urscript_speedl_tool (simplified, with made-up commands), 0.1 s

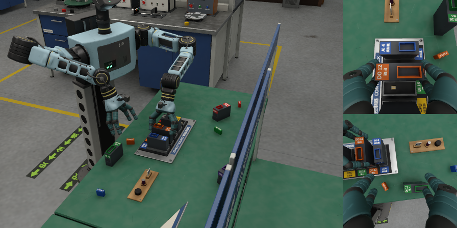R -203 781 1139, 36 92 -19, -46 0 -89, 102, tips 19 -60 131, 19 59 131, -19 59 131, -19 -59 131. L -47 856 1206, -18 87 -45, -93 0 37, 83, tips 18 48 131, 19 -51 131, -19 -50 131, -19 49 132. Base. Camera 939, 0 54 84, 100 1 0

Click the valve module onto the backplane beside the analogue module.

right: speedl(in_tool([0.000, 0.000, 0.000, 0.00, 0.00, 0.00]), a=5)
right: rq_move(21)
right: set_thumb([0.000, 0.000, 0.000])
right: set_index([0.000, 0.000, 0.000])
right: set_middle([0.000, 0.000, 0.000])
right: set_ring([0.000, 0.000, 0.000])
left: speedl(in_tool([-0.008, -0.002, 0.011, 0.00, 0.00, 0.00]), a=5)
left: rq_move(100)
left: set_thumb([0.000, 0.000, 0.000])
left: set_index([0.000, 0.000, 0.000])
left: set_middle([0.000, 0.000, 0.000])
left: set_ring([0.000, 0.000, 0.000])
set_base([0.000, 0.000, 0.00])
